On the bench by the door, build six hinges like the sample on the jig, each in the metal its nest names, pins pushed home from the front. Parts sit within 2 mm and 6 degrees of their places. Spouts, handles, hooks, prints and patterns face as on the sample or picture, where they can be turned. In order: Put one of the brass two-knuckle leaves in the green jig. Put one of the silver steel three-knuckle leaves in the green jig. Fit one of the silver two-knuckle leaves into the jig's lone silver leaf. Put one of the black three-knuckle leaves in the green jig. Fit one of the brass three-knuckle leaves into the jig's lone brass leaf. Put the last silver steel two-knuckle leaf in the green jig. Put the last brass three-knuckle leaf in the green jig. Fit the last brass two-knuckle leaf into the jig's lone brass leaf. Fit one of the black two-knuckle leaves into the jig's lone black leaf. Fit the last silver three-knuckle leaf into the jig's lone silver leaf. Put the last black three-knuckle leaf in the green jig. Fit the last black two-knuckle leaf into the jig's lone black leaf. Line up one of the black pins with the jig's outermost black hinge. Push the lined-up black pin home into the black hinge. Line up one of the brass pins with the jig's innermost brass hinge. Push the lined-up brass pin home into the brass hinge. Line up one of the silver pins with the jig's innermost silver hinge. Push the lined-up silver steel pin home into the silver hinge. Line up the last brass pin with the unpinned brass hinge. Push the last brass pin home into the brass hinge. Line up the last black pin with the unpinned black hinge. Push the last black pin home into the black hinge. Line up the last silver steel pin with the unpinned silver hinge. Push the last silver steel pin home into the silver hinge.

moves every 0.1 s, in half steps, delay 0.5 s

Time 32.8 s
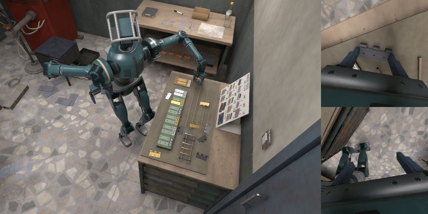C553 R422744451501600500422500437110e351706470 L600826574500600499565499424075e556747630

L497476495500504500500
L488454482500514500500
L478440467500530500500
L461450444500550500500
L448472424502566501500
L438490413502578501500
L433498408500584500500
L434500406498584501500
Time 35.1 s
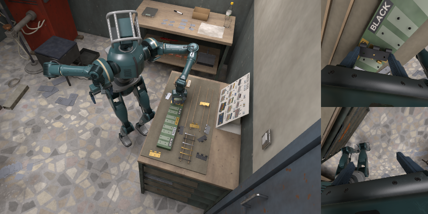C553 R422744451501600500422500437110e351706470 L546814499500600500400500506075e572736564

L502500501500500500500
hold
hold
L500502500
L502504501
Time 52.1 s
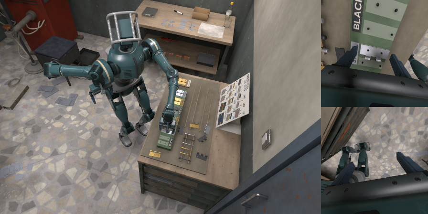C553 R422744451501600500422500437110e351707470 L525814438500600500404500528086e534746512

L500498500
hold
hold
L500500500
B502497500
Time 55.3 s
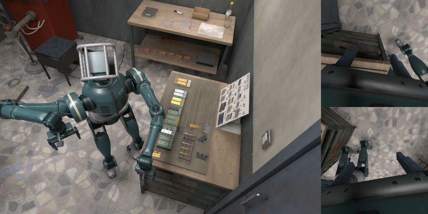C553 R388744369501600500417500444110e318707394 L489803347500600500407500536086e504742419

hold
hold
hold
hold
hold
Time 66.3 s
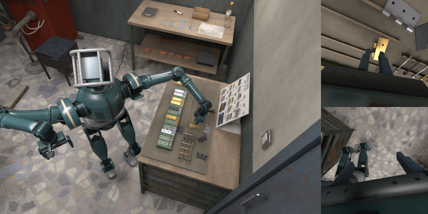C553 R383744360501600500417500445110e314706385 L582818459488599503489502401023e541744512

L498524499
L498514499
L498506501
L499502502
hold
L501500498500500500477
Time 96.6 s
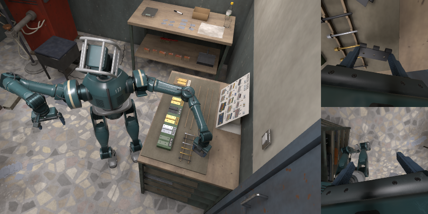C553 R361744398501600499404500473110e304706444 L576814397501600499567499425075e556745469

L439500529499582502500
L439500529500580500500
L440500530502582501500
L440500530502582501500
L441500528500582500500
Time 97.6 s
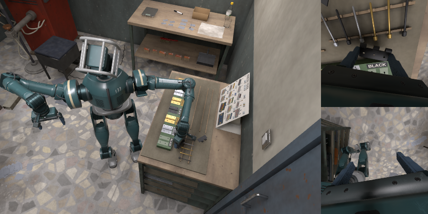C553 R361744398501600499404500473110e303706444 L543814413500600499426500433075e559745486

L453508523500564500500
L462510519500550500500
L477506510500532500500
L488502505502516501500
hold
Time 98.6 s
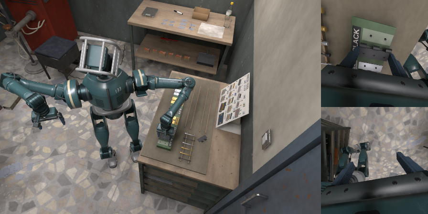C553 R361744398501600499404500473110e304706444 L521816424500600500404500529075e559745487

L500506500
L500506500
L500508500
L500508500
L500506500498500499511
hold
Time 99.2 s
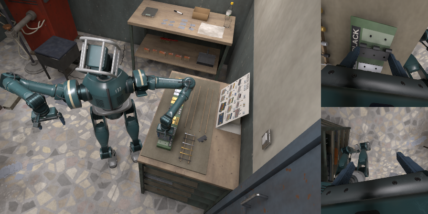C553 R361744398501600499404500473110e304706444 L521817424500600500404500528075e559745487

hold
hold
hold
hold
L506490500
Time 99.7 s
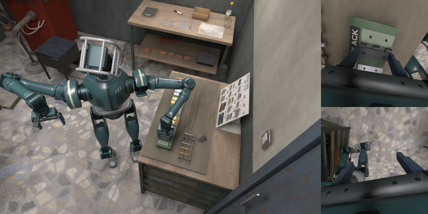C553 R361744398501600499404500473110e304706444 L521819424500600499404500528081e559745487

L518478501502504501460
L543474501502512501460
L570478500500520500460
L597486501499528502460
L614494501499532502460
L622500501500534500467
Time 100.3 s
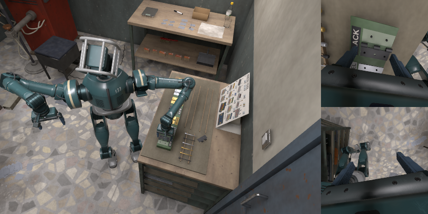C553 R361744398501600499404500473110e304706444 L523817424500600500404500530083e559745488

L620502500501536498500
L622500501500536500500
L622500501500536500500
L620502500500536500500
L618508500501536498500e505496466
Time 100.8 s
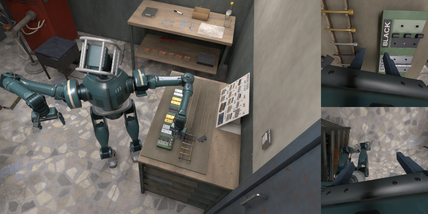C553 R361744398501600499404500473110e303706444 L549814424499600500415499553038e558745498

L603522500501532498500e504498460
L583534499501526498500e505502458
L552528499501516498500
L527510499498508499500
L510502501
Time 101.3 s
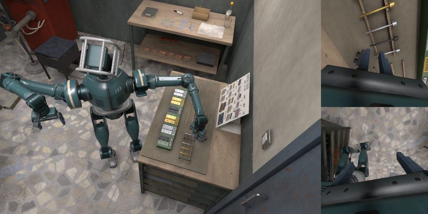C553 R361744398501600499404500473110e303706444 L582814424499600500437499577023e558744494

hold
hold
hold
L498506499501500498500
L498512501
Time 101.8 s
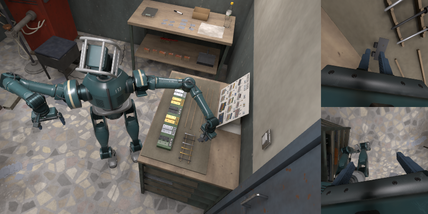C553 R361744398501600499404500473110e304706444 L596819424499600499447500585023e559745487

L498524501
L500532500
L500526500
L500516500500502500500
L500508500
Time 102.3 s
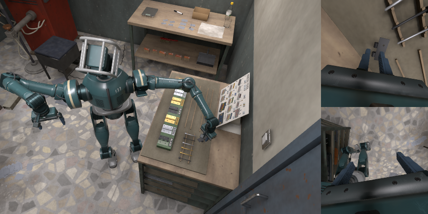C553 R361744398501600499404500473110e303706444 L595821424500600500447500585023e559745487

hold
hold
L500500500500500500477
hold
hold
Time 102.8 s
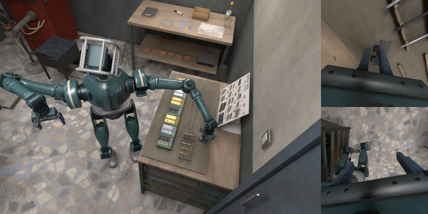C553 R361744398501600499404500473110e303706444 L595826424500600500448500585023e558747485

hold
hold
hold
hold
hold
L500492500
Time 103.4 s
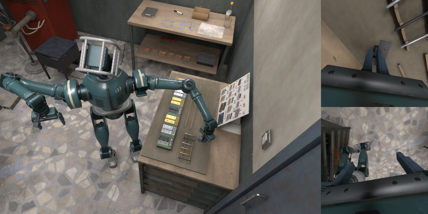C553 R361744398501600499404500473110e303706444 L595826424500600500448500586011e558747485

L498480499500498500500
L488456499500490500500
L476440498500480500500
L457446497500462500500
L439462496500446500500
L425480495500432500500
L415494494500424500500
L410500495500420500500
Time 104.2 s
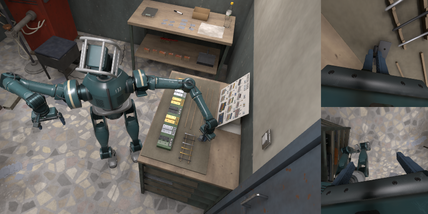C553 R361744398501600499404500473110e303706444 L593819424500600500444500583010e559745489

L410500495500420500500
L411500493499418502500
L409500493499418502500
L410500495500418500500
L410500495500418500500
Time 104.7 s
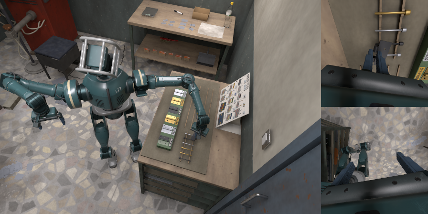C553 R361744398501600499404500473110e304706444 L574812423501600500408501538010e558744496

Re499500502 L411500493499418502500e502494478
L411500493499418502500
L413502494500422500500
L417508495500426500500
L429510494500436500500
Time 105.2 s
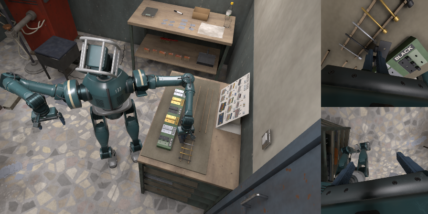C553 R361744398500600499404500473110e304706444 L550812421501600500406500465010e558745495

L447508496499450502500
L467504500499468502500
L484502500500484500500
hold
hold
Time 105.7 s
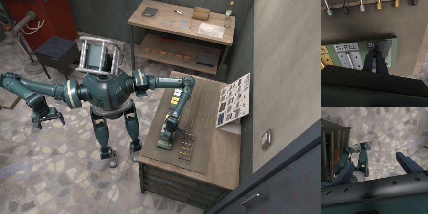C553 R361744398501600499404500473110e304706444 L526813420500600500453500412010e559744485

hold
hold
hold
L502502499
L502504499
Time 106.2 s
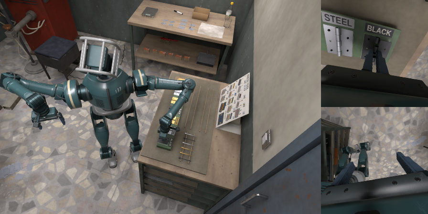C553 R361744398501600499404500473110e304706444 L520814420500600500472500404010e558744483

L500504500
L500504500
L500506500
L500506500
hold
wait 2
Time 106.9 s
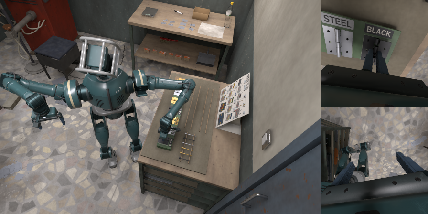C553 R361744398501600499404500473110e304706444 L520815419500600500472500404010e558745482

L500504500
L499508502500502500500
L499508502
L498508499
L500508500
L500510500500500500511
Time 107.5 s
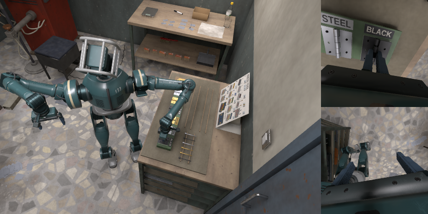C553 R361744398501600499404500473110e304706444 L520816419500600500472500404010e558745482

hold
hold
hold
hold
hold
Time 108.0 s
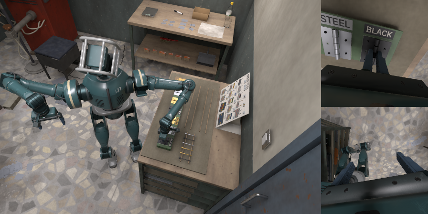C553 R361744398501600499404500473110e304706444 L520818420500600500471500404012e558745482

L500496500
L500488500
L500468500
L500450500
L500442500
L500444500e498480508
L500460500
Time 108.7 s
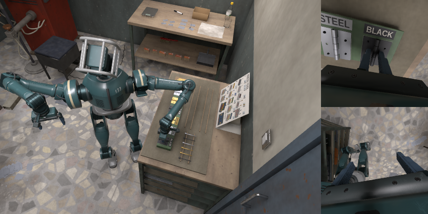C553 R361744398501600499404500473110e304706444 L520817420500600500471500404021e558745482

L500478500
hold
hold
hold
hold
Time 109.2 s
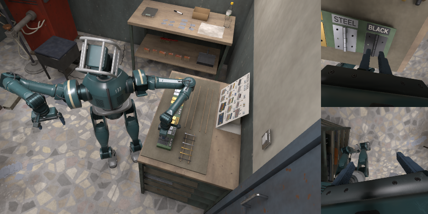C553 R361744398501600499404500473110e304706444 L520804420500600500471500404021e559741484

hold
B500498503
B501494508
B501489513
B501485519
B501481524
B501478528
B501475532
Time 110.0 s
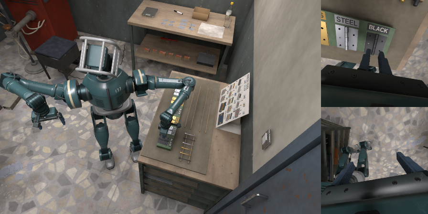C553 R361744398500600499404500473110e303706443 L520803420500600500471500404021e558741485

B502471537
B502468541
B502466543
B502465545
B503464547
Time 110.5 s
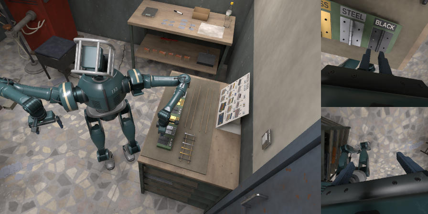C553 R360744389501600499407500465110e297706428 L516803425500600500480500402021e547741494

B503463548
B503462549
B503462549
B503463547
B503464546
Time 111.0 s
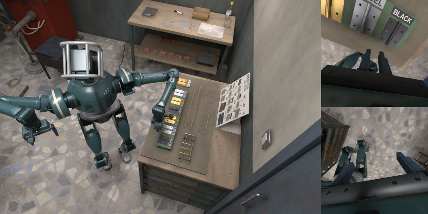C553 R359744374501600500413500450110e291706401 L507803434500600500496500400021e526741508

B502466544
B502469541
B502471538
B502473534
B501476530
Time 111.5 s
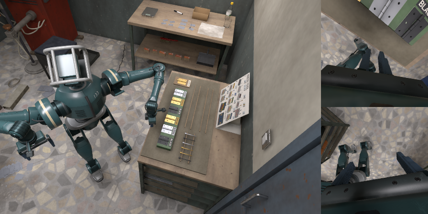C553 R361744356501600500424500435110e289706370 L496803443500600500514500401021e501741518

B501480525
B501484520
B501488515
B500493510
B500497505
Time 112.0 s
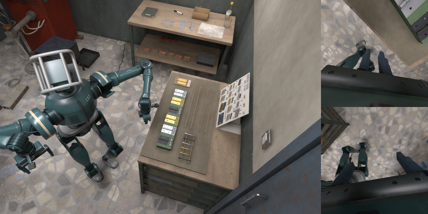C553 R365744342501600500434500425110e292706347 L486803447500600500528500404021e481741523

hold
hold
hold
hold
L503500497500502500505
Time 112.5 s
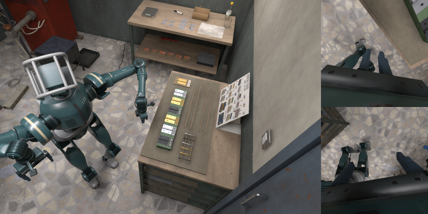C553 R367745336501600500439500421110e293706339 L481803449500600500534500406021e473741524

L511500490499504498500
L527500474498508491500
L547500456497512487500
L566500437496518482500
L580500422495524478500
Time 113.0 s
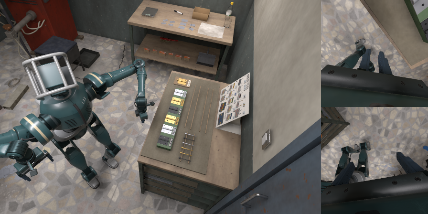C553 R367744337501600500439500421110e293706339 L481803449500600500534500406022e473741524

L588498416496526474500e533492430
L591498414497526472500e529488423
L591498414499526473500
L591498414501526473500
L593496413501526471500
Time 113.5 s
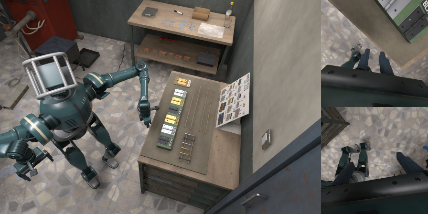C553 R367744337501600500439500421110e293706339 L495803436513599496520494402026e480741512

L593498413501524471500
L591498414501524471500
L586502417503524472500e502508420
L574520431505520474500e499516423
L558544445503514480500e494526434
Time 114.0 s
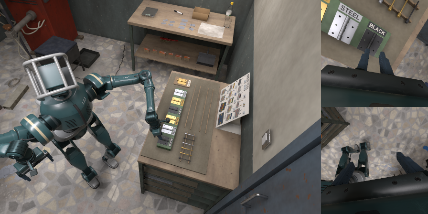C553 R367744337501600500439500421110e294707339 L520803412535593490494492401026e486740491

L536566466501510488500
L519572482500506492500
L507554496
L502532501
hold
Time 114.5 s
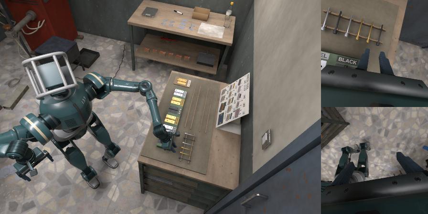C553 R367745336501600500439500421110e293706338 L541808392552584485474499403026e487744469

L499504502
hold
hold
hold
L504504499
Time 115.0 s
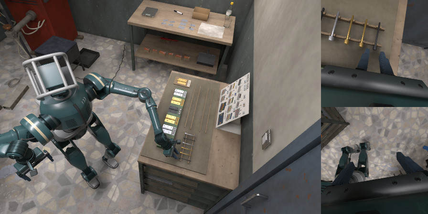C553 R367744337501600500439500421110e294706339 L543819390555582483471500404026e486751465

L507510496
L512520493
L516526494
L514520495
L509512498
L504506499
hold
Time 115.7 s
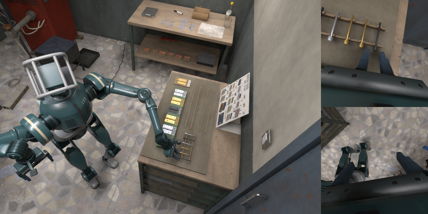C553 R367744337501600500439500421110e294706339 L544821389555582483471500404026e485752463

hold
L500500500500500500474
hold
hold
hold
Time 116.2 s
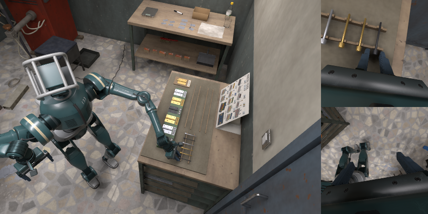C553 R367744337501600500439500421110e294706339 L547825388555582483471500404026e484755461

hold
hold
hold
hold
L498490501
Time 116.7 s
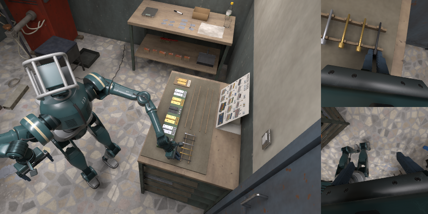C553 R367744337501600500439500421110e294706339 L547825388555582483471500404010e484755461

L495476503
L480454513
L460440527
L436448545
L416468559e509464585
L406488568e503474583
L401498571
L401502571
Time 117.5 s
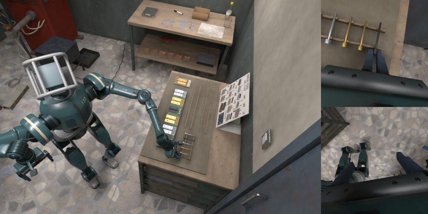C553 R367744336501600500439500421110e294706339 L544818390555582483471500404010e486749468

L401502569
L399504571e488502561
L401510569e488500555
L411520562
L427528551
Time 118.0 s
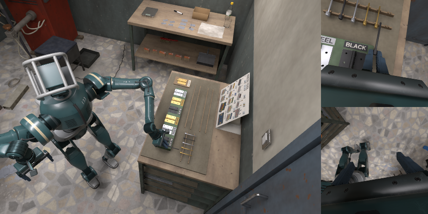C553 R367744337501600500439500421110e294706339 L520812407555582483471500404010e487744490

L452522535
L475510518500500500500
hold
L498500501
hold
